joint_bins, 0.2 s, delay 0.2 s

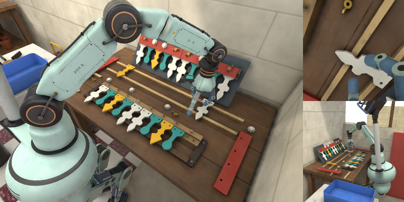R joints 38 38 74 3 64 -39, 434 -365 85, -10 -1 -99, 99 0 -10, 85, tips 0 -95 140, 24 14 147, -25 14 147. Torso joints 184. Base. Camera -144 -540 676, 55 43 -71, 60 -80 -2

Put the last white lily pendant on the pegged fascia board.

128 136 120 129 128 127 153 128 128 128 128 128 128 128 128 128 128 128 128 128
